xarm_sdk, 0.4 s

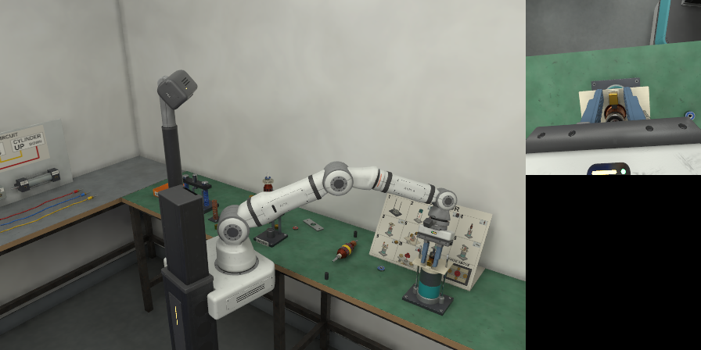R 520 -508 984, -32 -7 -95, -18 98 -1, 31. Base. Camera -795 -1213 1899, 59 71 -38, 77 -64 -3
arm.set_servo_cartesian([519.9, -508.2, 984.2, -179.2, -19.0, -169.7])
arm.set_gripper_position(237)
base.move(0.0, 0.0, 0.0)

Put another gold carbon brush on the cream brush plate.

arm.set_servo_cartesian([516.6, -490.0, 1014.3, -179.6, -18.7, -169.5])
base.move(-0.1, 0.0, 0.0)
